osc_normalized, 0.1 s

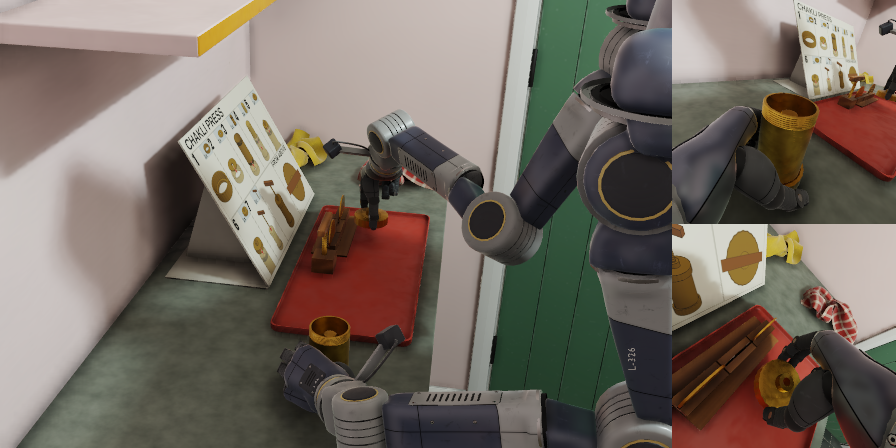R 521 -410 860, 0 0 -100, 40 -92 0, 58, tips 15 10 125, 24 83 125, 6 83 125, -10 40 59, -21 40 54. L 429 51 825, 1 -79 -61, -96 17 -23, 76, tips 15 -1 124, 21 -93 125, 4 -92 125, -12 -93 122, -27 -93 108. Base. Camera 121 926 1511, 30 -85 -44, -94 -35 3

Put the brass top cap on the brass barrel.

[0.002, 0.001, 0.003, 0.000, 0.000, 0.000, 0.11, 0.000, -0.013, 0.006, 0.000, 0.006, 0.006, 0.000, 0.006, 0.006, 0.000, 0.000, 0.000, 0.000, 0.000, 0.000, 0.000, 0.000, 0.000, 0.000, 0.000, 0.000, -0.59, 0.000, 0.000, 0.000, 0.000, 0.000, 0.000, 0.000, 0.000, 0.000, 0.000, 0.000, 0.000, 0.000, 0.000, 0.000, 0.000, 0.000, 0.000]
